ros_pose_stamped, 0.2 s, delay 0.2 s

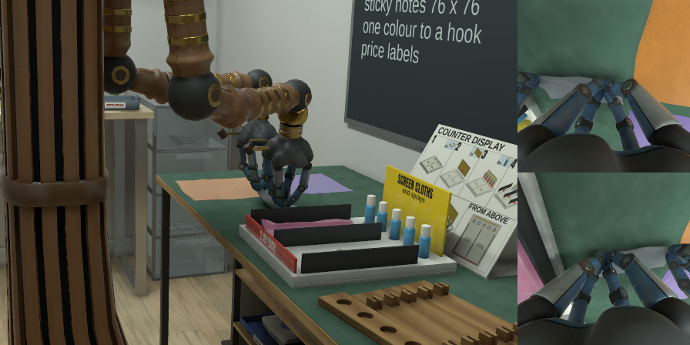R 471 88 61, 0 18 -98, 71 70 13, 0, tips 0 -8 183, 12 2 182, -2 6 182, -16 2 181. L 470 258 60, 0 -17 -99, -71 69 -12, 3, tips 0 11 180, 10 0 183, -2 -12 182, -13 -3 180. Base. Camera -239 -1584 548, 35 91 -23, 94 -35 4
right_pose: {position: {x: 0.4709, y: 0.0885, z: 0.0605}, orientation: {x: -0.380, y: -0.921, z: -0.082, w: 0.033}}
right_gripper: {position: 0.0000}
right_thumb: {thumb_x: 0.0000, thumb_y: -0.0078, thumb_z: 0.1825}
right_index: {index_x: 0.0121, index_y: 0.0015, index_z: 0.1818}
right_middle: {middle_x: -0.0018, middle_y: 0.0061, middle_z: 0.1821}
right_ring: {ring_x: -0.0158, ring_y: 0.0024, ring_z: 0.1810}
left_pose: {position: {x: 0.4700, y: 0.2577, z: 0.0596}, orientation: {x: 0.384, y: -0.920, z: 0.077, w: 0.033}}
left_gripper: {position: 0.0028}
left_thumb: {thumb_x: 0.0000, thumb_y: 0.0105, thumb_z: 0.1799}
left_index: {index_x: 0.0096, index_y: 0.0004, index_z: 0.1826}
left_middle: {middle_x: -0.0019, middle_y: -0.0119, middle_z: 0.1817}
left_ring: {ring_x: -0.0128, ring_y: -0.0029, ring_z: 0.1801}
base: {forward: 0.0000, left: 0.0000, turn_left: 0.000}

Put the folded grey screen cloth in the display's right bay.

right_pose: {position: {x: 0.4715, y: 0.0883, z: 0.0686}, orientation: {x: -0.380, y: -0.921, z: -0.082, w: 0.033}}
right_thumb: {thumb_x: 0.0000, thumb_y: 0.0089, thumb_z: 0.1736}
right_index: {index_x: -0.0082, index_y: -0.0001, index_z: 0.1699}
right_middle: {middle_x: 0.0000, middle_y: -0.0131, middle_z: 0.1724}
right_ring: {ring_x: 0.0033, ring_y: -0.0002, ring_z: 0.1708}
left_pose: {position: {x: 0.4715, y: 0.2570, z: 0.0677}, orientation: {x: 0.380, y: -0.921, z: 0.077, w: 0.035}}
left_gripper: {position: 0.0000}
left_thumb: {thumb_x: 0.0000, thumb_y: -0.0014, thumb_z: 0.1730}
left_index: {index_x: -0.0106, index_y: 0.0004, index_z: 0.1708}
left_middle: {middle_x: 0.0000, middle_y: 0.0083, middle_z: 0.1699}
left_ring: {ring_x: 0.0042, ring_y: 0.0002, ring_z: 0.1701}
